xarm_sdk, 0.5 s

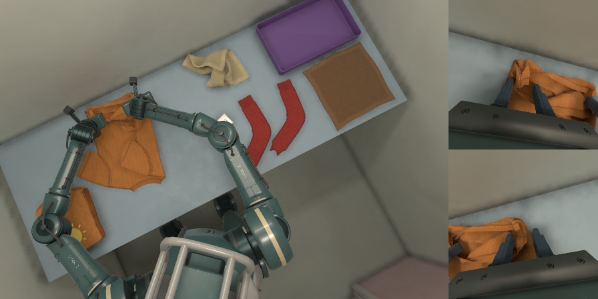R 672 -22 834, 47 7 -88, 1 -100 -8, 40. L 675 155 835, 47 -5 -88, 0 -100 5, 40. Base. Camera 207 -154 2061, 12 -6 -99, -45 -89 0
right.set_servo_cartesian([672.2, -21.5, 834.1, -174.8, -27.7, -2.0])
right.set_gripper_position(308)
left.set_servo_cartesian([674.8, 155.4, 835.3, 176.5, -27.7, 1.6])
left.set_gripper_position(310)
base.move(0.0, 0.0, 0.0)

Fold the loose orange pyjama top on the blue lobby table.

right.set_servo_cartesian([658.3, -21.6, 886.9, -175.7, -25.9, -2.1])
right.set_gripper_position(697)
left.set_servo_cartesian([668.2, 158.6, 873.9, 176.5, -27.7, 1.5])
base.move(0.0, -0.3, 0.0)
